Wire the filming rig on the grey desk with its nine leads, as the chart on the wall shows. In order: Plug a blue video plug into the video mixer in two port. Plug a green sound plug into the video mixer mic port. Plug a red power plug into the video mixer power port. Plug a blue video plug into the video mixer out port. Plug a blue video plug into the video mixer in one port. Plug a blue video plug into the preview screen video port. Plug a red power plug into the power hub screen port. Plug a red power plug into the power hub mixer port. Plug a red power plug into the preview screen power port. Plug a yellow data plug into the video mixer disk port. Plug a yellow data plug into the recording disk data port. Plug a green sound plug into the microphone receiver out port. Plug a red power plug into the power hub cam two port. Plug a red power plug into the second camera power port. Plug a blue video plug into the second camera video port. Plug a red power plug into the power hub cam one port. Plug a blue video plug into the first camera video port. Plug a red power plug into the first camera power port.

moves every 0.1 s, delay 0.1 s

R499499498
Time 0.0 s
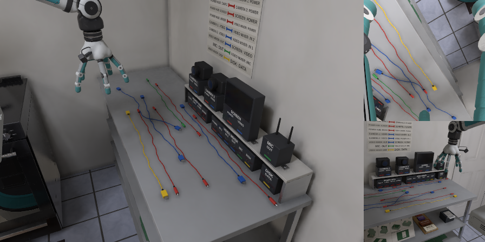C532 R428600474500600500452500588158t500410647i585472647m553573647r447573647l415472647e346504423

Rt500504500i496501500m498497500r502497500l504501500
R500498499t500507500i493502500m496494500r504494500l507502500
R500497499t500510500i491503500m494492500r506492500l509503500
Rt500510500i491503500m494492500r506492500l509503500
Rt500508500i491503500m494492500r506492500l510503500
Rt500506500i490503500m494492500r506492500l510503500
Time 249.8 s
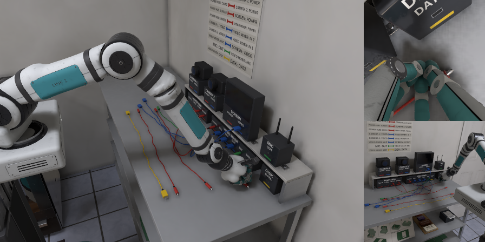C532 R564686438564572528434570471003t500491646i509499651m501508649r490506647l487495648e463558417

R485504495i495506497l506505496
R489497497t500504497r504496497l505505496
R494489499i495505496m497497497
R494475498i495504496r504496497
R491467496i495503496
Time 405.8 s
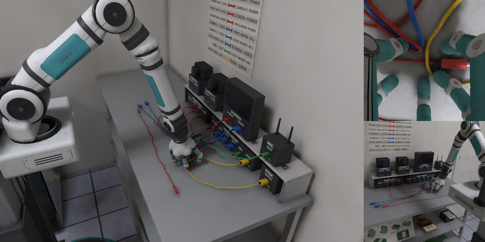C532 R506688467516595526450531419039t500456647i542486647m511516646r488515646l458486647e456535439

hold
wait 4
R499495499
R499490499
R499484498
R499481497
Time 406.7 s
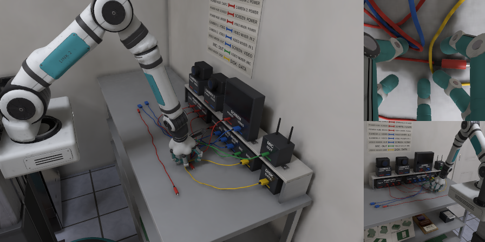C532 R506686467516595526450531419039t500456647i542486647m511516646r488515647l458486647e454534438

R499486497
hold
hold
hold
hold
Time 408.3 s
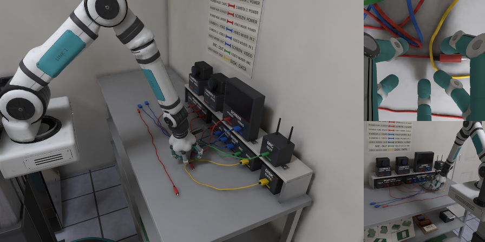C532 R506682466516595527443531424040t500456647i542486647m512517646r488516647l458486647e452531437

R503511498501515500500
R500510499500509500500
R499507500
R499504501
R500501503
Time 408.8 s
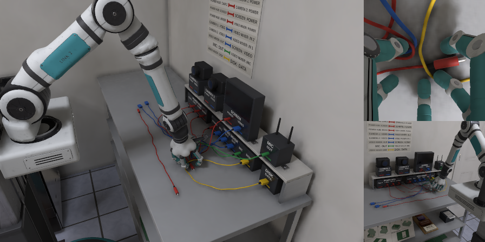C532 R507688466519595524430531436040t500456647i542486647m512516646r488516647l458486647e455535439

hold
Rm500500501
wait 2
Rm495493500r505493500
hold
Rr505493500
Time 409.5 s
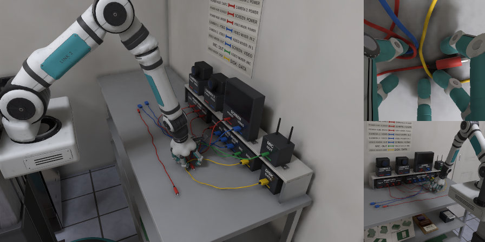C532 R507688467520595524430531436038t500456647i542486647m511515647r489515647l458486647e455535439

Rr504495499
hold
Rm498499499
hold
hold
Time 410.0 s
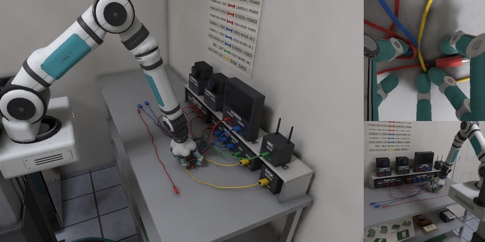C532 R508688467520595524430531436029t500456647i542486647m508509647r493508647l458486647e455535439

hold
hold
hold
R499496499
R499491499
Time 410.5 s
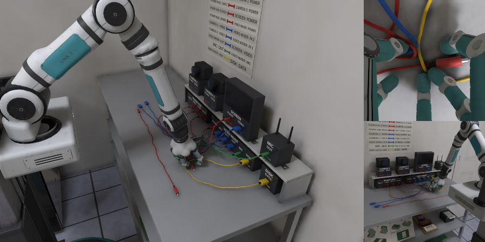C532 R508688467520595524430531436028t500456647i542486647m508509647r493508647l458486647e455535439

R499485498
R498482497
R499487497
hold
hold
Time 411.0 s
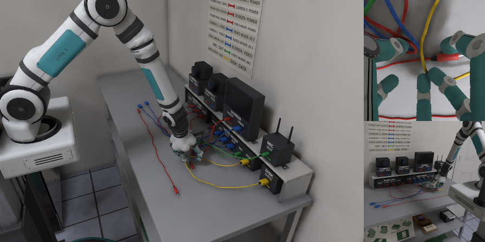C532 R507681466520595524430531436029t500456647i542486647m508509647r493508647l458486647e451530438

hold
hold
hold
R503496484
R507494467
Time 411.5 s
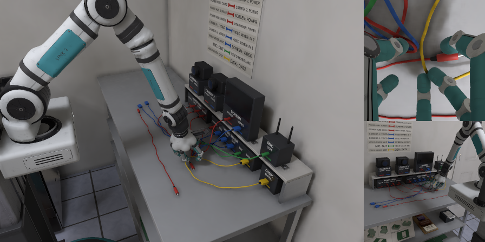C532 R508681465519595524430531436029t500456647i542486647m508509647r493508647l458486647e452530438

R509496456
R510501451
R511506449
R510510450
R507513459
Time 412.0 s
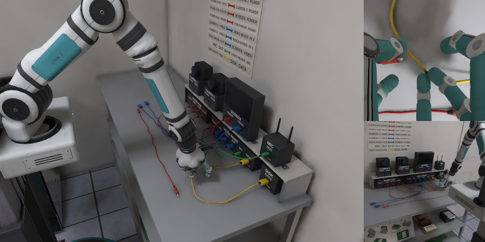C532 R514682441519595525430531436029t500456647i542486647m508509647r493508647l458486647e455531424

R506514469
R503509483
hold
hold
hold
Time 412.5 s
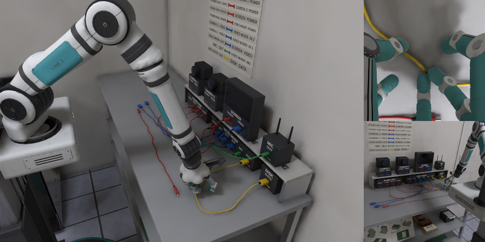C532 R517687429519595525430531436029t500456647i542486647m508509647r493508647l458486647e459536416

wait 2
Rm504508501r496508501
hold
Rm504508500r495507500
Rm505507500r495507500
Rm505507500r495507500
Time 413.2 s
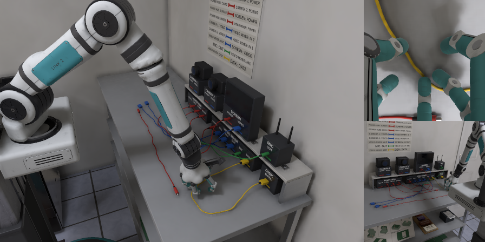C532 R517687430520595524430531436039t500456647i542486647m512516647r489515648l458486647e459536416

Rm505507499r495507499
Rm505508500r495507499
Rm504507500r495507500
Rr496506500
hold
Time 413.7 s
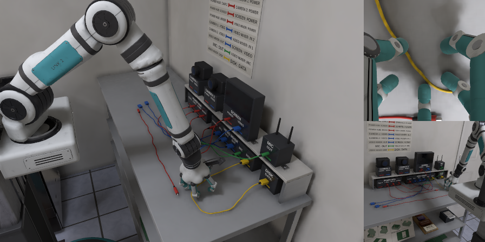C532 R517687430520595524430531436055t500456647i542486647m519526647r482525647l458486647e459536416

hold
hold
R499486500m506507500r494508500
R498475502500498500500
R496479505497486497500
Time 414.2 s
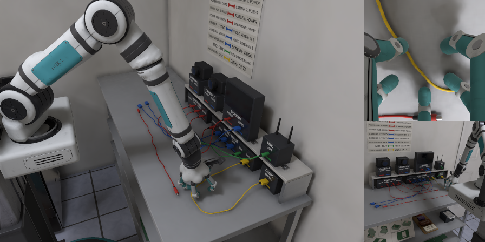C532 R517684430519595524430531436062t500456647i542486647m521530647r479530647l458486647e458534416

R494489508494472495500r498502500
R493494510494466495500
R492495510494466495500
R492495509494466495500
R492495508494466495500
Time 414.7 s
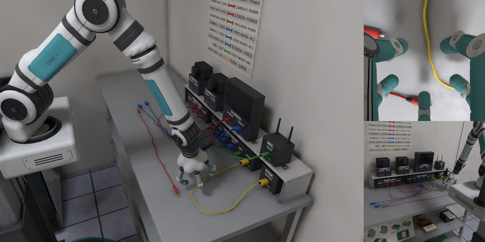C532 R514678434516596524470528409072t500456647i542486647m526535647r474535647l458486647e453529419

R492495508495466495500
R492496508495466495500
R493497508495466495500
R493497507495466495500
R493497507496466495500
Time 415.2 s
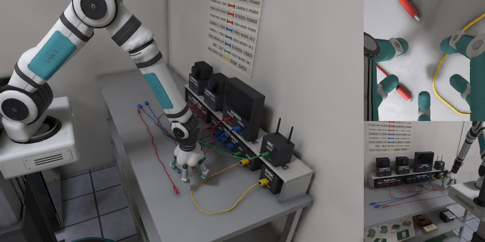C532 R510676439510597523536518408072t500456647i542486647m526535647r474535647l458486647e451528422

R493497507496466495500
R494498507496465496500
R495498507496465496500
R496498506496466496500
R496498506496466496500
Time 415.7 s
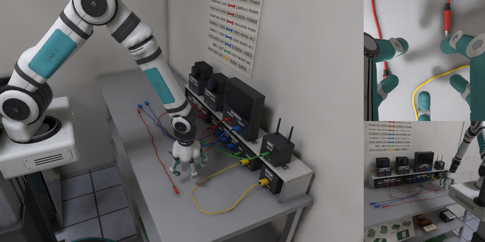C532 R506675442504598520586506450072t500456647i542486647m526535647r474535647l458486647e450527425

R497499507497466496500
R498499507497466496500
R499500507497465496500
R499500508497465497500
R500500509497466497500
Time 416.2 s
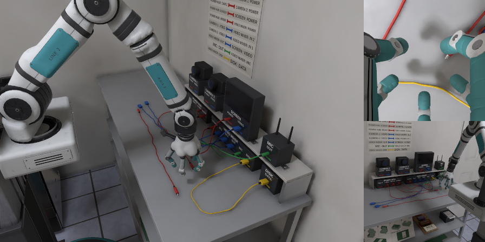C532 R505675446501599515599497514072t500456647i542486647m526535647r474535647l458486647e450527428

R501500509497466497500
R502500509497465497500
R502500510497465497500
R503500511497466497500
R503501512497466497500
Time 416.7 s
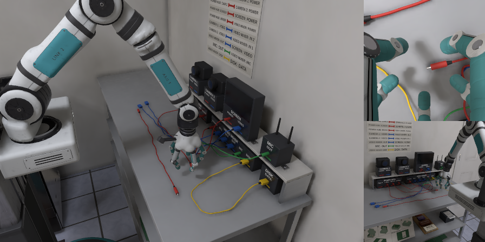C532 R506675452498600509568495573072t500456647i542486647m526535647r474535647l458486647e451528433

R504501512497465498500
R505501513497465498500
R504501515497466498500
R504501516497466499500
R505501517497465499500
